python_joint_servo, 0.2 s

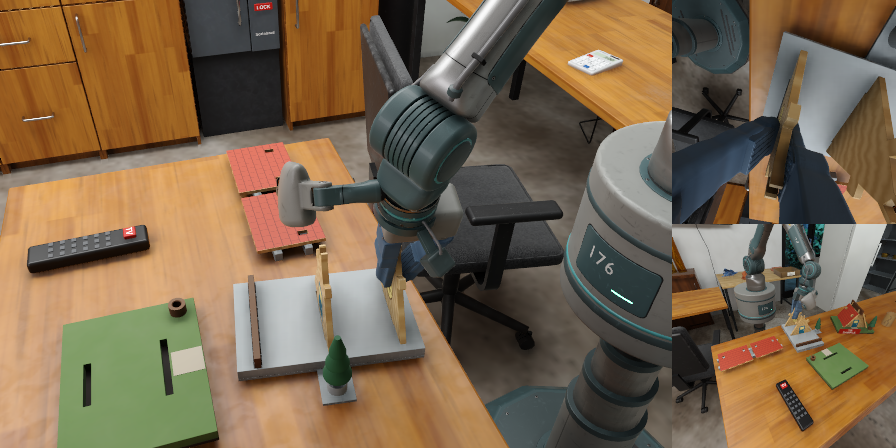R joints -2 34 104 -21 50 125, 550 -50 76, -9 -27 -96, 95 -31 0, 7. Torso joints 280. Base. Camera 873 417 608, -36 -69 -63, -89 46 0
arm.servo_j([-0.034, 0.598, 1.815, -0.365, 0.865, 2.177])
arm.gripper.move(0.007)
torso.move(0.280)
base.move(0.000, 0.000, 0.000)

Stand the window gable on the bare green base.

arm.servo_j([-0.033, 0.594, 1.816, -0.365, 0.868, 2.175])
arm.gripper.move(0.000)
